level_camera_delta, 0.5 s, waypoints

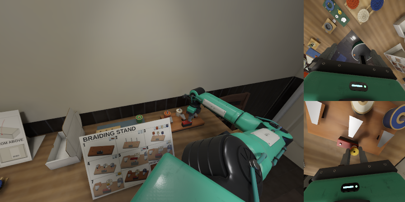R 281 591 622, 0 100 0, 68 0 73, 27. L -659 306 -15, 0 100 0, 60 0 80, 110. Base. Head -53 35. Camera 683, 0 58 82, 100 0 0

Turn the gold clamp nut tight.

R499499500500500500515 L500500500500500500500 B500501500
